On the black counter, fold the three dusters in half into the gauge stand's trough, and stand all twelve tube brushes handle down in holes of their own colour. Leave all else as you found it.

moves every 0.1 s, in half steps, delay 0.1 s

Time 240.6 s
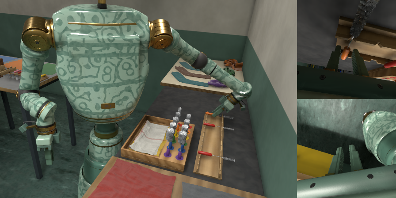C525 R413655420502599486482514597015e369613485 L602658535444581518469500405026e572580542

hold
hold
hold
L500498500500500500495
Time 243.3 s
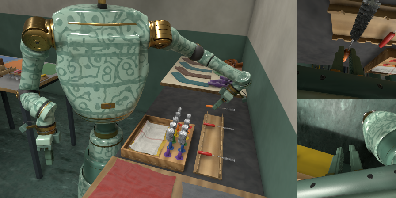C525 R413655420502599486482514597015e369613485 L600644531449585513460490409013e567571553

L483482473477518491500
L481484473475520491500
L480484469474522491500
L478486467474522491500
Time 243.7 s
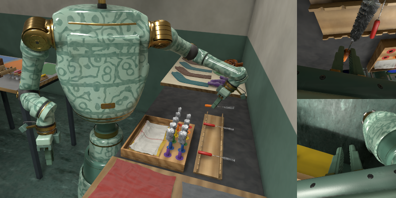C525 R413655420502599486482514597015e369613485 L597641525457590505447479418013e560573559

L478486467471522490500e459530512
L478486465471524490500e456534508
L476488465471524490500
L476490465472524492500
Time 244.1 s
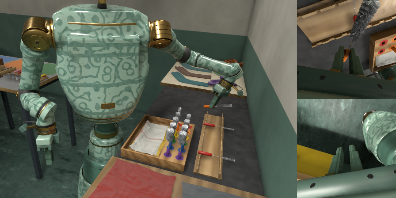C525 R413655420502599486482514597015e369613485 L593638519463593494434470432013e552579561

L476490465472524492500
L474492467471522490500
L476492467471522490500
L476494469474522491500
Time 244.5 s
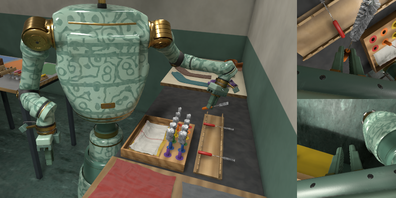C525 R413655420502599486482514597015e369613485 L588636512468593481420463452013e543585562

L476496469475520491500e465536486
L476498471475520491500e465538484
L477498473475520491500e467532484
L475498473477518491500e467528484
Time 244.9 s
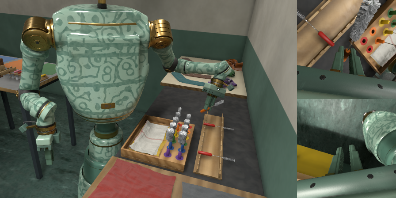C525 R413655420502599486482514597015e369613485 L582635504472590467411463475013e536592559

L474498471475520491500e467528482
L472498471475520491500e467528480
L470498472475520491500e465528478
L471498474474522491500e465526478
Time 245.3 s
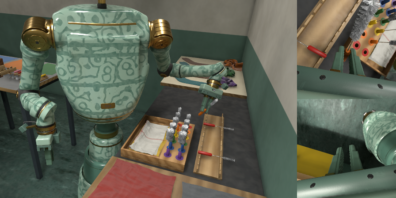C525 R413655420502599486482514597015e369613485 L577634498472585455406466495013e528599555

L469498474474522491500e467524478
L468498472475522491500e467524478
L468498472475520491500
L469498474475520491500
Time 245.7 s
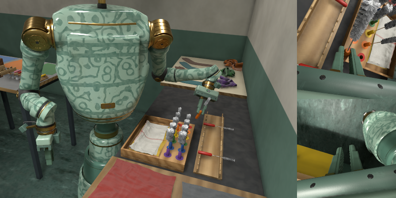C525 R413655420502599486482514597015e369613485 L570634492470577444405474516013e521604550

L471498476475520491500
L471498476478518493500
L473500477480516493500
L475500479482516493500
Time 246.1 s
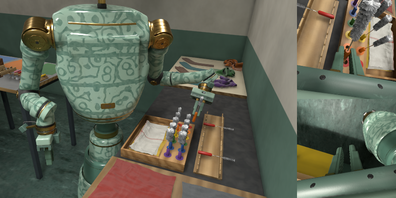C525 R413655420502599486482514597015e369613485 L564633486466569436407485533013e515607546

L477500481484514495500
L479500483486512495500e483512479
L481504485488510495500
L483508487490508497500
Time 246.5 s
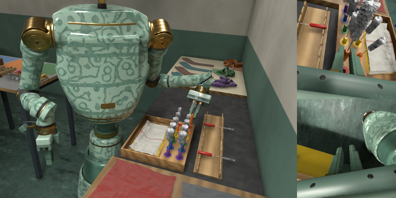C525 R413655420502599486482514597015e369613485 L559634482462562431410495544013e511610541

L487516487494506498500
L489524491494506498500
L492522492496504498500
L496516494498502498500
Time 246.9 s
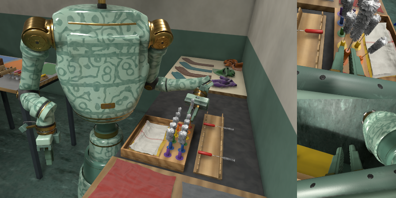C525 R413655420502599486482514597015e369613485 L556637479460559430413499549013e508612537

L498508498
hold
hold
L500502500
L500506500
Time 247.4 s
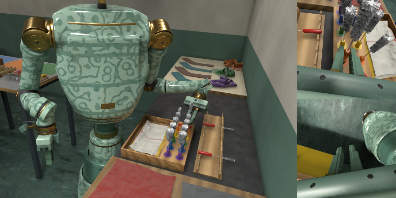C525 R413655420502599486482514597015e369613485 L555639479460558429413501550013e507613536

L500510502
L502512502
L502514500
L500516500
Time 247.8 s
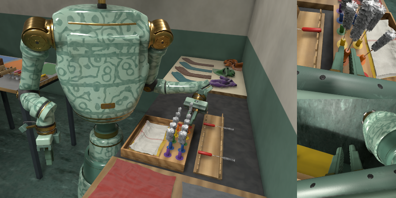C525 R413655420502599486482514597015e369613485 L555641479460558429413501550013e507613535

L500518500e495506484
L500518500e495508480
L500518500
L500520500
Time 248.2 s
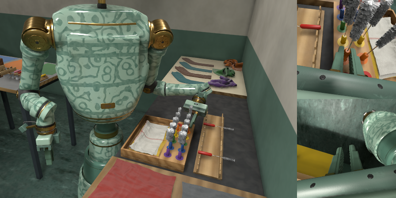C525 R413655420502599486482514597015e369613485 L555645479460558429413501550013e507614532

L500516500
L500512500
hold
hold
